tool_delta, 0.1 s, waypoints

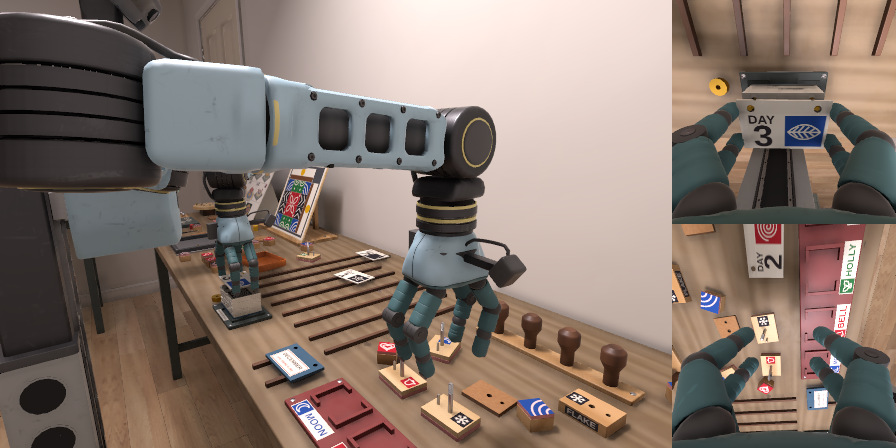R 109 232 397, 0 100 1, -89 0 -46, 57, tips 19 -37 131, 19 37 131, -19 36 131, -19 -36 131. L -212 280 769, 0 100 0, 51 0 -86, 85, tips 18 51 131, 19 -51 131, -19 -51 131, -19 51 131. Base. Camera 357, -1 22 98, 100 4 0

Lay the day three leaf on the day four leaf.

R499500500500500500501t500499500i500501500m500500500r500500500 L500500507500500500485t500493501i500511501m500511501r500489501 B500500500
